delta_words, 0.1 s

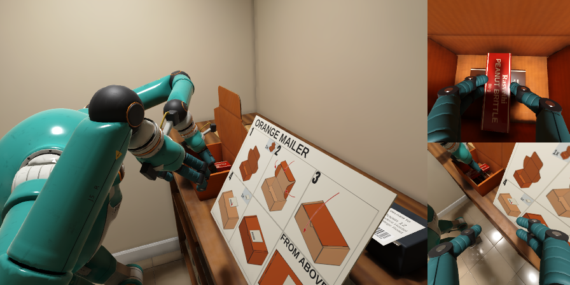R -84 277 509, 24 78 57, 92 1 -39, 60, tips 0 -39 146, 12 38 146, -12 38 146. L -42 429 870, 39 90 19, 29 7 -96, 38, tips 0 27 145, 12 -26 146, -12 -30 147. Base. Camera 1333, -3 37 93, 100 8 0

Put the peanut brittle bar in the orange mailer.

R open 1t500500500i500500500m500500500 L down 5 close 15t500484495i500511497m500516496 B500500500
